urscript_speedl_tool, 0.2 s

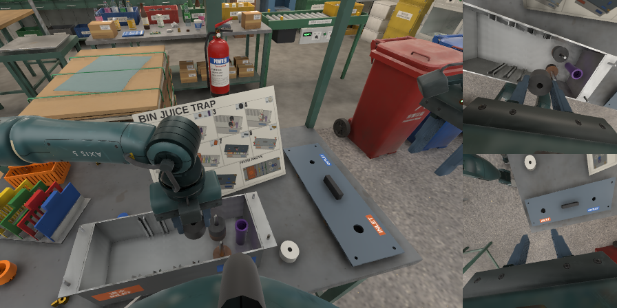R 340 256 259, 1 100 0, -22 0 97, 44. L -76 397 213, -1 100 -1, 96 1 29, 41. Base. Camera 572, 0 69 72, 100 0 0

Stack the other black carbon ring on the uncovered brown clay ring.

speedl(in_tool([0.000, 0.000, 0.000, 0.00, 0.00, 0.00]), a=5) # right
rq_move(152) # right
speedl(in_tool([-0.067, 0.181, 0.083, 0.03, 0.00, 0.22]), a=5) # left
rq_move(182) # left
set_base([0.000, 0.000, 0.00])
